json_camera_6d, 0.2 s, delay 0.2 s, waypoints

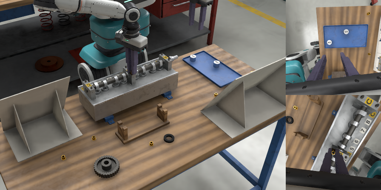R -45 -104 1456, 0 78 62, -78 -39 49, 12. L 251 -331 1649, 0 78 62, 64 48 -60, 50. Base. Camera 995, 0 -78 -62
{"right": {"position": [-0.045, -0.104, 1.456], "rotation": [-0.629, 0.484, -0.608, -0.777, -0.388, 0.495], "gripper": 0.012}, "left": {"position": [0.251, -0.331, 1.649], "rotation": [0.768, -0.399, 0.501, 0.640, 0.480, -0.600], "gripper": 0.050}, "base": [0.000, 0.000, 0.000]}

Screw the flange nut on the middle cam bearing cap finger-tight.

{"right": {"position": [-0.045, -0.105, 1.456], "rotation": [-0.777, 0.392, -0.493, -0.630, -0.481, 0.611], "gripper": 0.023}, "left": {"position": [0.251, -0.332, 1.649], "rotation": [0.768, -0.399, 0.501, 0.640, 0.479, -0.601], "gripper": 0.050}, "base": [0.000, 0.000, 0.000]}
